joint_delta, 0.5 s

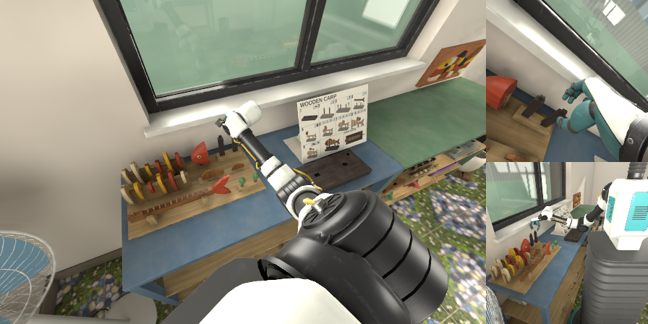R joints 22 31 85 16 -60 18, 571 -476 187, 19 -6 -98, 92 -32 20, 38, tips 15 20 125, 24 73 125, 6 73 125, -10 40 66, -21 39 59. Torso joints 440. Base. Head -43 49. Camera 49 -58 740, 48 -44 -76, -68 -73 0

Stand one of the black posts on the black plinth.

R594461331505473425480t500510500i500488500m500490500r500500500l500500500 B500500500
